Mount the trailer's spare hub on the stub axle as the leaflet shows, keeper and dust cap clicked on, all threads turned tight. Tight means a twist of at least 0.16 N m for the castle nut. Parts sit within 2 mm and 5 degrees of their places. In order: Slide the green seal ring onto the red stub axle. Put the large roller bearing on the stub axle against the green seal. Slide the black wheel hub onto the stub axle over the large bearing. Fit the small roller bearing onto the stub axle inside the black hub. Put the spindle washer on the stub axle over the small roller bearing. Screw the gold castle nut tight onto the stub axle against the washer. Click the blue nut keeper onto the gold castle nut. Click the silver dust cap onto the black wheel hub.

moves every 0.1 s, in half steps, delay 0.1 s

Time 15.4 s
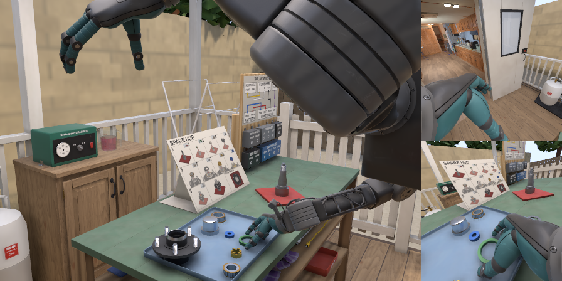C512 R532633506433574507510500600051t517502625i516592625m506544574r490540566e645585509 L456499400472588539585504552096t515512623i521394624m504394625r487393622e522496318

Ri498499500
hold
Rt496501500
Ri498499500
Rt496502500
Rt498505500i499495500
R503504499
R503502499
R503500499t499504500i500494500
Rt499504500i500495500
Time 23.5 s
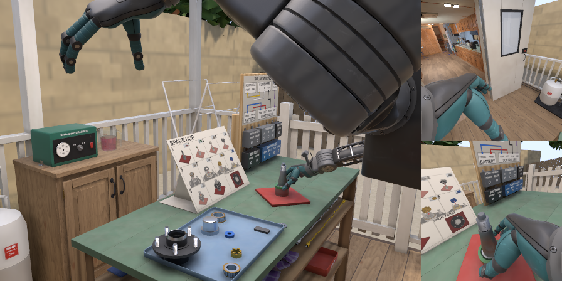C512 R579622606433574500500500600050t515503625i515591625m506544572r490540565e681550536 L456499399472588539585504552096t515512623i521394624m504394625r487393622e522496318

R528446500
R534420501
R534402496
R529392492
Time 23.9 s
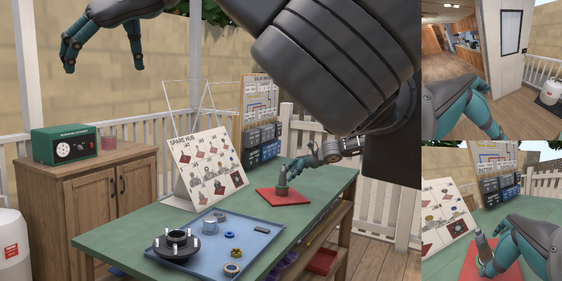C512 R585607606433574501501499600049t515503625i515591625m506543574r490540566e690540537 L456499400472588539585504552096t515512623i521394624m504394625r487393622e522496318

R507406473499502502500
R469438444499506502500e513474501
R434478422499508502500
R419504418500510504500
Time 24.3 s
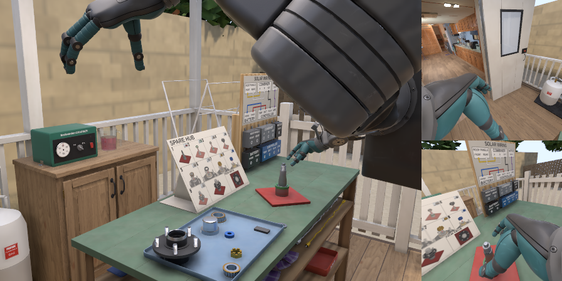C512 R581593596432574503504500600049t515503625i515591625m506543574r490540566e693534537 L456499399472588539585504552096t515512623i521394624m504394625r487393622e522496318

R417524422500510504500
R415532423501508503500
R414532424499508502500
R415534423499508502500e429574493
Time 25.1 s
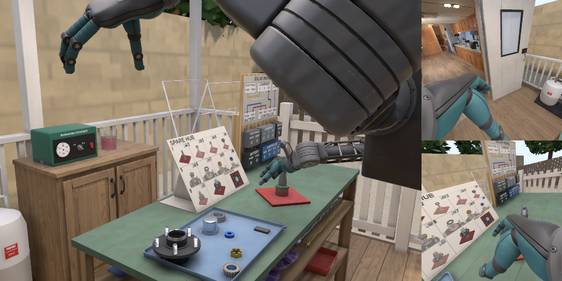C512 R546606565430571512517500599049t515503625i515591625m506543574r490540566e666564533 L456499400472588539585504552096t515512623i521394624m504394625r487393622e522496318

R418542426501508503500e411558464
R419546429499508502500e408548461
R424550433499508502500e412542456
R429554435499508502500e416538451
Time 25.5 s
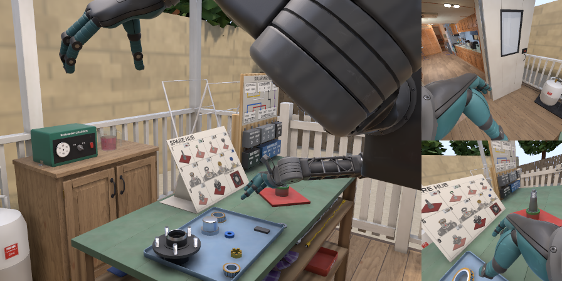C512 R530615550430569516523500597049t515503625i515591625m506543574r490540566e647574525 L456499400472588539585504552096t515512623i521394624m504394625r487393622e522496318

R441550444501506503500e429530456
R455538461501506503500e447520466
R475524477
R488510491
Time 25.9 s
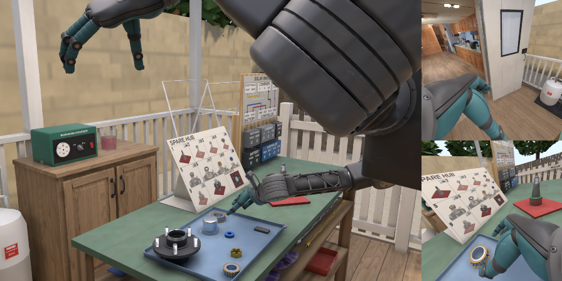C512 R520623541429568520527500596049t515503625i515591625m506543574r490540566e636579517 L456499399472588539585504552096t515512623i521394624m504394625r487393622e522496318

hold
hold
hold
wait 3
R490510509t500501500i500499500
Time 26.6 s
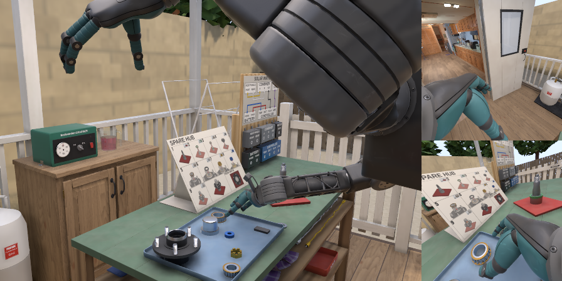C512 R519623541429568519527500596049t515503625i515591625m506543574r490540566e635579517 L456499400472588539585504552096t515512623i521394624m504394625r487393622e522496318

R479520520
R470526522
R468528520
R473526513
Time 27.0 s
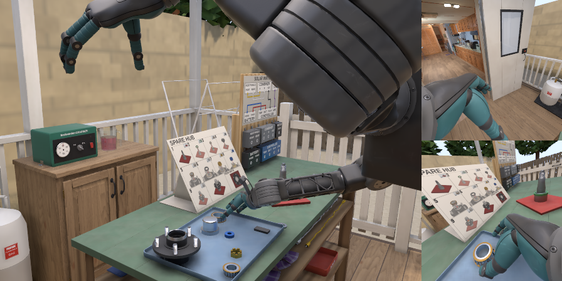C512 R514628545429568519527500596048t515504625i515590625m506543574r490540566e630579515 L456499400472588539585504552096t515512623i521394624m504394625r487393622e522496318

R479522509
R483518506
R485516505
hold
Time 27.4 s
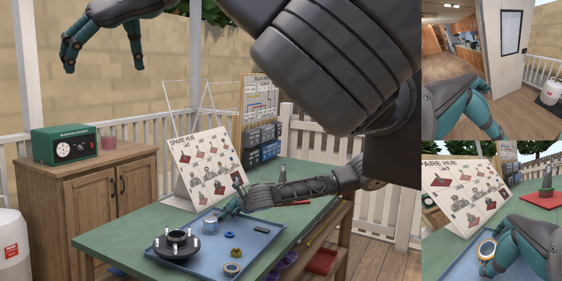C512 R510632546429568519527500596048t515504625i515590625m506543574r490540566e625579513 L456499400472588539585504552096t515512623i521394624m504394625r487393622e522496318

R496504500
R500502500
hold
hold
hold
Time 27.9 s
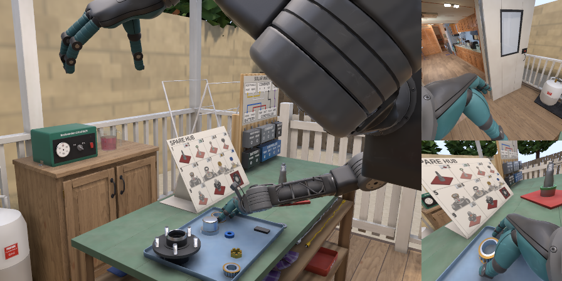C512 R510633546429568519527500596048t515504625i515590625m506543574r490540566e624578513 L456499400472588539585504552096t515512623i521394624m504394625r487393622e522496318

Rt500511500i500487500
hold
Rt500510500i500488500
Rt500504500i501500500
Ri501494500m500500499
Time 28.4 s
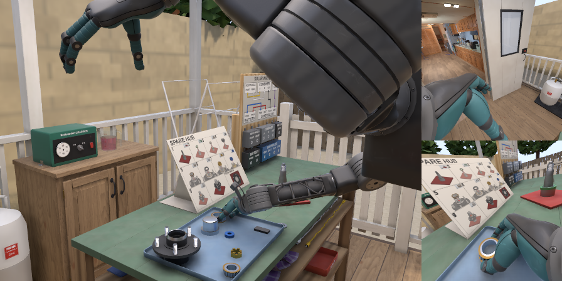C512 R510633546429568519527500596035t515512625i515579625m506543574r490540566e624578513 L456499400472588539585504552096t515512623i521394624m504394625r487393622e522496318

Rt500511499i501488499m500500497r500500497
Rt501515498i502482497
Rt501516498i501483497m500500497r500500497
Rt501518497i501481496m500500497r500500497
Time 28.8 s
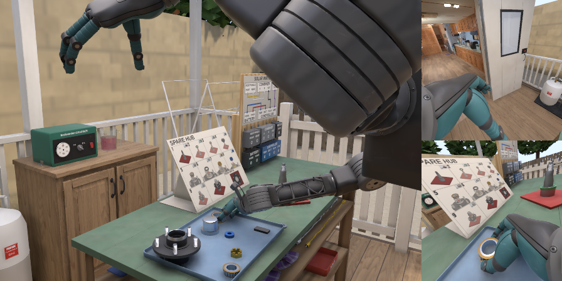C512 R510633546429568519527500596033t515513625i516577625m506544571r490540563e624578513 L456499400472588539585504552096t515512623i521394624m504394625r487393622e522496318

Rm500500497
Ri502482497m500500497r500500497
Rm500500497r500501497
hold
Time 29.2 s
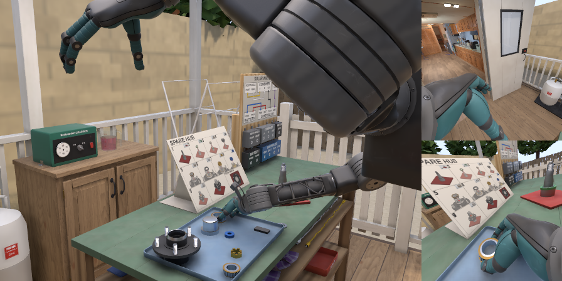C512 R510633546429568519527500596033t515512624i515577625m506544568r490541560e624578513 L456499400472588539585504552096t515512623i521394624m504394625r487393622e522496318

R500494500m500500497r500501497
R500482500
R501468503e509492516
R504452506m500501498r500501499
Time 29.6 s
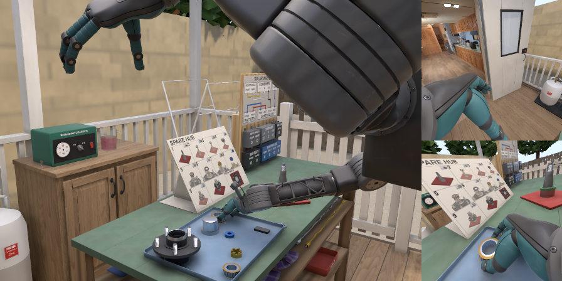C512 R510631546430568519527500596033t515513624i515577625m506544564r490542556e625578514 L456499399472588539585504552096t515512623i521394624m504394625r487393622e522496318

R520442521500498500500
R545438539500494500500
R568442557500492500500e582478554
R576444567500492500500e589470557
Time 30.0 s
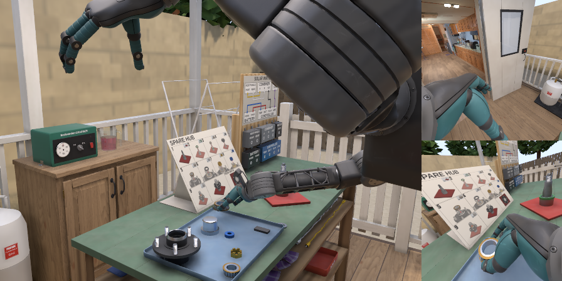C512 R516619552429568518524500597033t515513624i515577625m506545563r490543556e636575522 L456499399472588539585504552096t515512623i521394624m504394625r487393622e522496318

R578446570500490500500e591464552
R579448571500490500500e592458545
R582448570500490500500e591452541
R580448569500492500500e589448536
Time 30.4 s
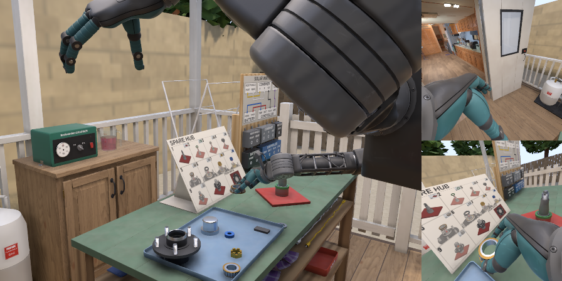C512 R532609566428568513518500598033t514513624i515577625m506545563r490543556e655567532 L456499399472588539585504552096t515512623i521394624m504394625r487393622e522496318

R579448571500492500500e586442532
R579448571500492500500e582436526
R581450571500490500500t503518498e580432521
R582452570500490500500e576430515
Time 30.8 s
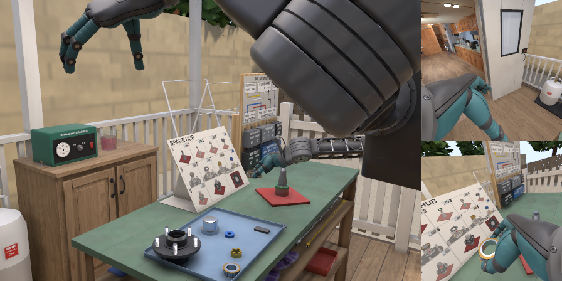C512 R549598580428568509512500599033t514513624i515577625m506545563r490543556e672554538 L456499400472588539585504552096t515512623i521394624m504394625r487393622e522496318

R583460572500490500500e572430509
R584468575500492500500e566434503
R586486576500492500500e556440499
R583502572500492500500
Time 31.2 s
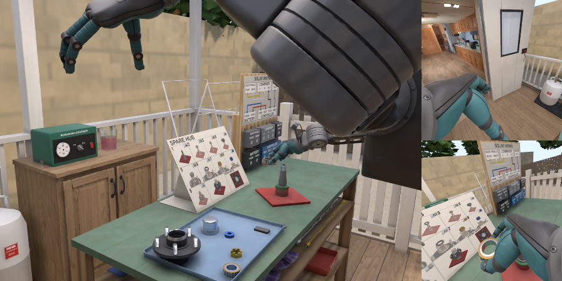C512 R566590595427569504506500600033t516513624i515577625m506545563r490543556e685541539 L456499399472588539585504552096t515512623i521394624m504394625r487393622e522496318

R570512561500492500500
R551516544499494502500
R530514527
R514508512
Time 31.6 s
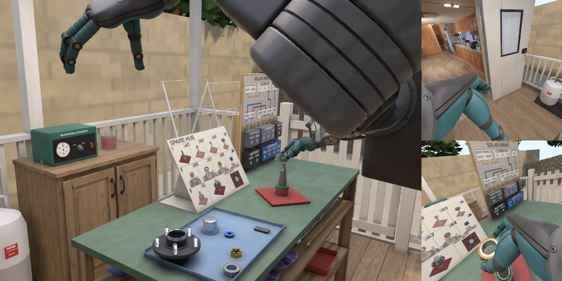C512 R579593606427568500500500600033t516513624i515577625m506545563r490543556e690536538 L456499399472588539585504552096t515512623i521394624m504394625r487393622e522496318

hold
hold
hold
hold
hold
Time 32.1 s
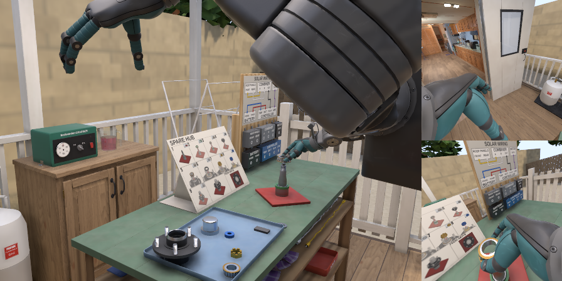C512 R580593607427568500501500600033t516513624i515577625m506545563r490543556e690536538 L456499399472588539585504552096t515512623i521394624m504394625r487393622e522496318

hold
R499510497
R498522495
R498534495
R500540500
R500546500
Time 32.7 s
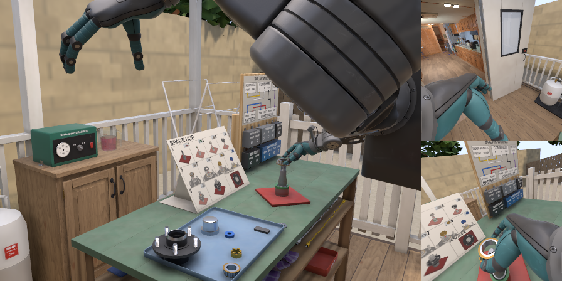C512 R579599606427568500500501600033t516513624i515577625m506545563r490543556e689539538 L456499399472588539585504552096t515512623i521394624m504394625r487393622e522496318

R500546500
R500550500
R502554501
R500548500
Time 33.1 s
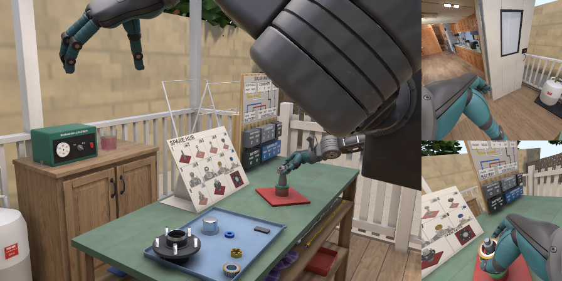C512 R579609606427568500500501600033t516513624i515577625m506545563r490543556e686546536 L456499400472588539585504552096t515512623i521394624m504394625r487393622e522496318

R500538500
R499528502e490514498
R500526500e489510500
R500522500
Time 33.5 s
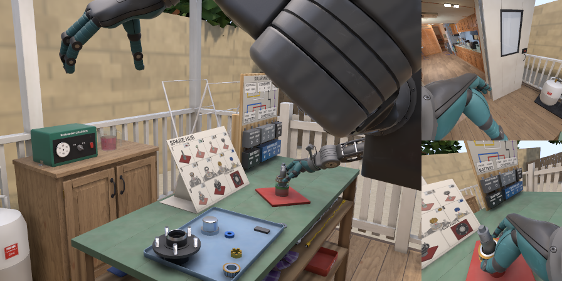C512 R579617606427568500500501600033t516513624i515577625m506545563r490543556e684549536 L456499399472588539585504552096t515512623i521394624m504394625r487393622e522496318

R502520501
R500514500
hold
hold
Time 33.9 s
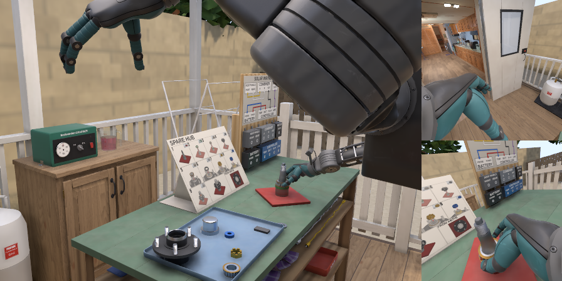C512 R579620606427568500500500600033t516513624i515577625m506545563r490543556e683551535 L456499400472588539585504552096t515512623i521394624m504394625r487393622e522496318

hold
Rt500509499i500491499
Rt500499500i500499500
Rt500498500i500502500
Rt500496500i500504500
Rt500491500i500511500m500499503r500499502
Ri500511500m500499506r500499505
R500500500t500496500i500507500m500500506r500499505
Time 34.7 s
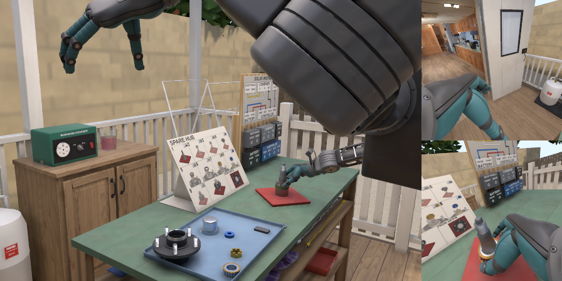C512 R579620606427568500500501600045t515505625i515586626m506544564r490542557e683551535 L456499399472588539585504552096t515512623i521394624m504394625r487393622e522496318

Rm500500506r500499506
R504490500t500501500m500500506r500499505
R515474500r500499504
R527448502
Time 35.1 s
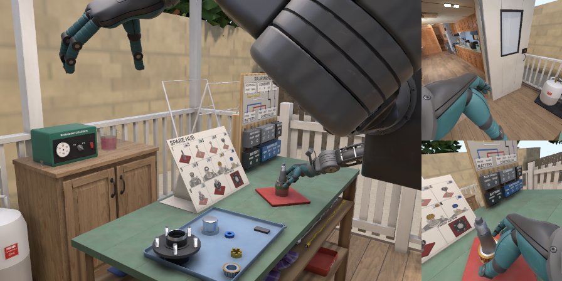C512 R580619606427568500500501600049t515503624i515590626m506544573r490541564e684549535 L456499399472588539585504552096t515512623i521394624m504394625r487393622e522496318

R532424500r500500501
R533404498501498498500
R531396493501496498500
R514404476503490497500
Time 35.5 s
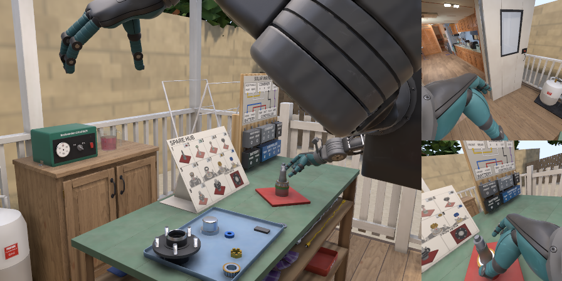C512 R586603606427569500500500600049t515503624i515590626m506544574r490540566e694535536 L456499400472588539585504552096t515512623i521394624m504394625r487393622e522496318

R484422448507482492500
R454448426511476489500
R435476416512472487500
R424496416512470487500
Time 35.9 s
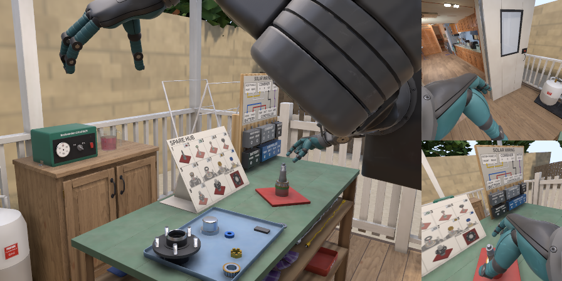C512 R582588595432573495487494599049t515503624i515590626m506544574r490540566e696529536 L456499399472588539585504552096t515512623i521394624m504394625r487393622e522496318

R420508416512470487500e465530516
R421510417512472487500e460528519
R423512417512472487500
R421514417512472487500
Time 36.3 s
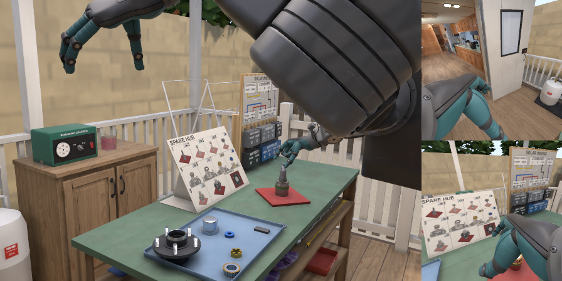C512 R567590577441580489467488594049t515503624i515590626m506544574r490540566e689535539 L456499400472588539585504552096t515512623i521394624m504394625r487393622e522496318

R420514416512472487500
R421512417512472487500
R421512419512472487500
R421514419512472487500
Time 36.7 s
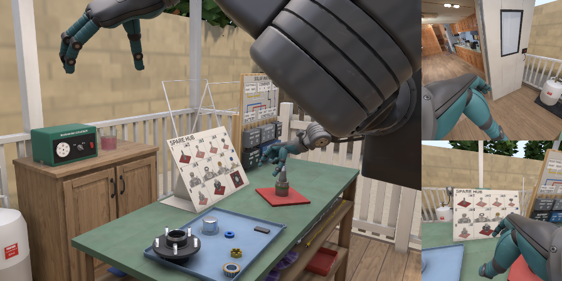C512 R551593560451586485448485584049t515503624i515590626m506544574r490540566e676544542 L456499400472588539585504552096t515512623i521394624m504394625r487393622e522496318

R421514417512472487500e421526514
R423512417512472487500
R423512417512472487500
R421514417512474487500
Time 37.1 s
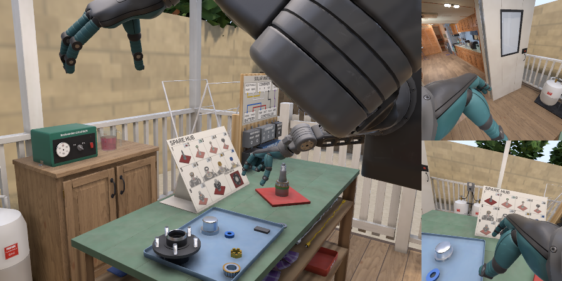C512 R535596543462591484431484570049t515503624i515590626m506544574r490540566e659549544 L456499400472588539585504552096t515512623i521394624m504394625r487393622e522496318

R420514416512474487500e402516497
R420512416512472487500e399508494
R421512417512472487500e399504489
R422514415512472487500e397504482
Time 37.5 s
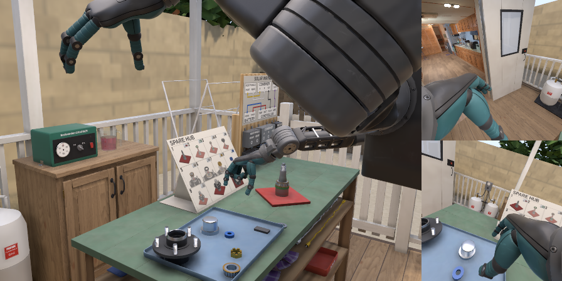C512 R519599525474595485417486554049t515503624i515590626m506544574r490540566e638552542 L456499400472588539585504552096t515512623i521394624m504394625r487393622e522496318

R422514415512472487500e396500475
R422512415512472487500e394494468
R422512415512472487500e395490462
R422514415511474489500e396488454
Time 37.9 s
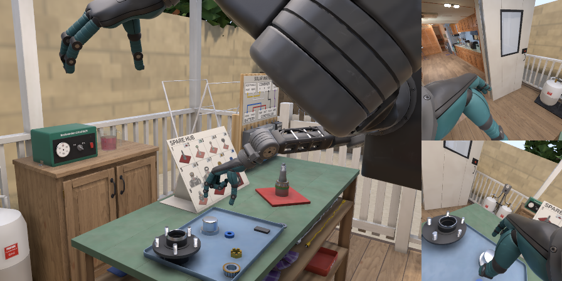C512 R504602508485598489407490535049t515503624i515590626m506544574r490540566e616551536 L456499400472588539585504552096t515512623i521394624m504394625r487393622e522496318

R422514415511474489500
R423512417512474487500
R426512421512474487500
R439510432510478491500
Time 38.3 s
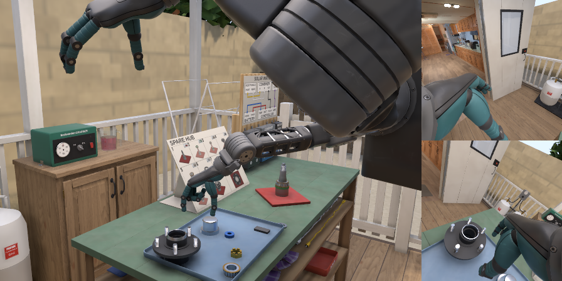C512 R488605491496600496401497516049t515503624i515590626m506544574r490540566e595548523 L456499399472588539585504552096t515512623i521394624m504394625r487393622e522496318

R456508450507484494500
R473506470503490497500
R487502488
hold
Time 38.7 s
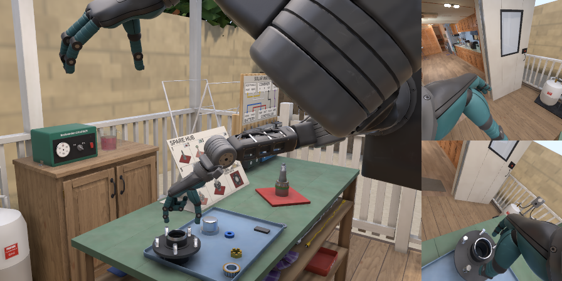C512 R480607482500600500400500506049t515503624i515590626m506544574r490540566e588547514 L456499400472588539585504552096t515512623i521394624m504394625r487393622e522496318

hold
R500500500500500500500
hold
hold
hold
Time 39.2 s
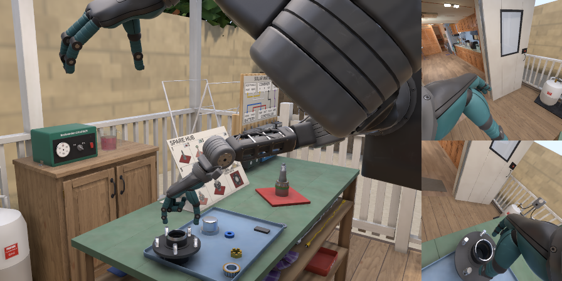C512 R480607482500600500400500506049t515503624i515590626m506544574r490540566e588547514 L456499399472588539585504552096t515512623i521394624m504394625r487393622e522496318

Rm500500501
Rt500496500i502505500m499501512
Rt500491500i505509500m498513534
Rt500487499i506511500m499544547
Rt500489499i506510499m501557536
Rt500493499i504506499m502542515
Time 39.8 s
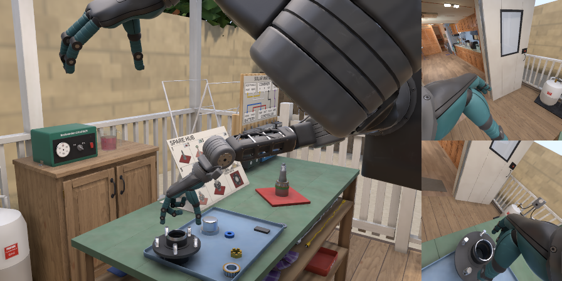C512 R480607482500600500400500506079t515492624i521601625m504570619r490540566e588547514 L456499399472588539585504552096t515512623i521394624m504394625r487393622e522496318

Rm502524501
hold
hold
R498504499t500515502i500488501m500488500
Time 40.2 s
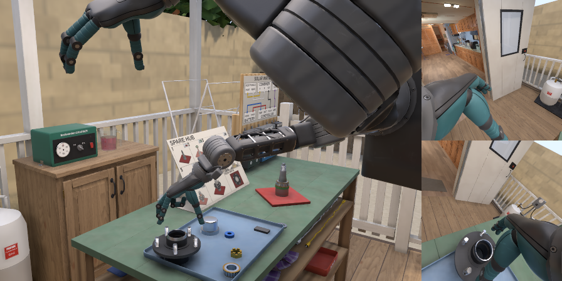C512 R480607482500600500400500506096t515488623i524605624m507605625r490540566e588547514 L456499399472588539585504552096t515512623i521394624m504394625r487393622e522496318

R496508500t500516501i500486501m500488500
R496510500i500488500m500488500
R496510500i500497500
R496512500t500503500i500499500m500498500e495496496
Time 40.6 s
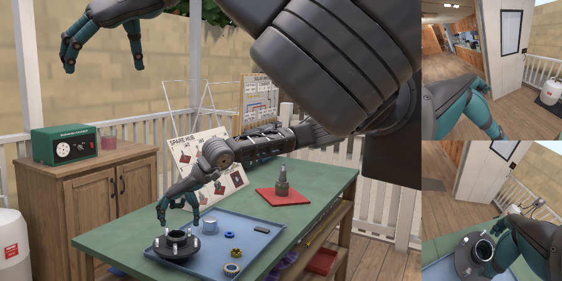C512 R479608482500600500400500506073t515503624i523591625m507592625r490540566e587547513 L456499400472588539585504552096t515512623i521394624m504394625r487393622e522496318

R496512500t500500501i500499500m500498500
R496510500
R496512500t500499500
R494514500
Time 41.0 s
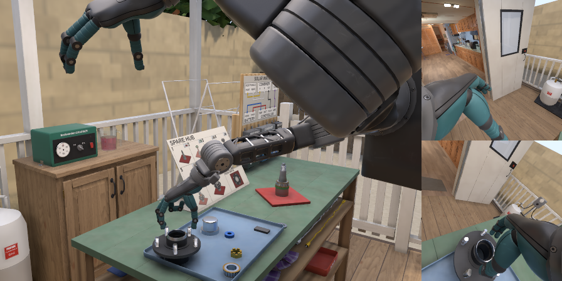C512 R478610482500600500400500506071t515504625i523590625m507590625r490540566e586547512 L456499400472588539585504552096t515512623i521394624m504394625r487393622e522496318

R494516500
R496518499
R497522501
R499524502
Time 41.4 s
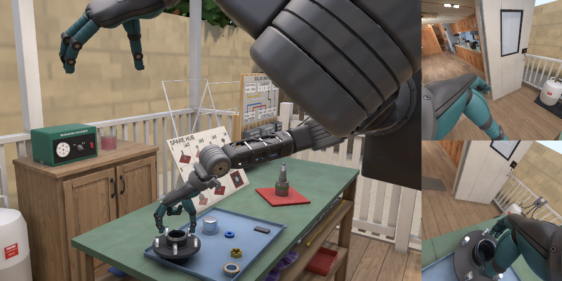C512 R477614482500600500400500506071t515504624i523590625m506590625r490540566e586548510 L456499400472588539585504552096t515512623i521394624m504394625r487393622e522496318

R500526500
R500526500
R498526499
hold
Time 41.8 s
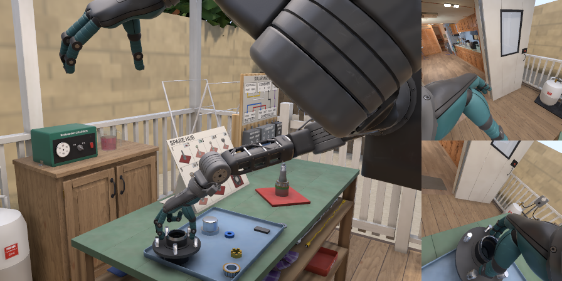C512 R477619482500600500400500506071t515504624i523590625m506590625r490540566e586550507 L456499400472588539585504552096t515512623i521394624m504394625r487393622e522496318

R500506500
hold
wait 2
Rt500505500i500496500m500495500
hold
